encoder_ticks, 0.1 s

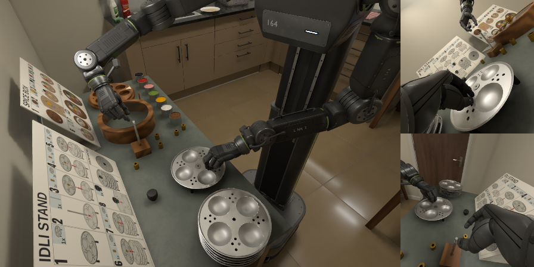R joints 60 47 -75 49 126 -77 -64, 517 -316 180, -38 22 -90, 50 87 0, 14, tips 13 21 104, 13 58 106, 5 36 62, -9 34 56, -18 33 50. L joints -13 3 -34 93 -21 -19 18, 390 -46 42, 38 -21 -90, -79 44 -43, 0, tips 12 -38 103, 20 -47 105, 5 -47 106, -8 -34 56, -18 -33 50. Torso joints 921. Base. Camera 746 297 632, -50 -55 -67, -72 69 -2
2727,2588,1198,2604,3477,1177,1315,14,13,21,104,13,58,106,5,36,62,-9,34,56,-18,33,50,1896,2079,1659,3107,1805,1835,2250,0,12,-38,103,20,-47,105,5,-47,106,-8,-34,56,-18,-33,50,921,0,0,2048

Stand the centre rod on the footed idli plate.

2723,2587,1198,2599,3476,1179,1309,13,12,21,104,13,57,105,5,36,62,-9,34,56,-18,33,50,1898,2075,1661,3092,1802,1840,2251,16,14,-17,107,20,-47,105,5,-46,105,-9,-34,56,-17,-32,50,920,0,0,2048
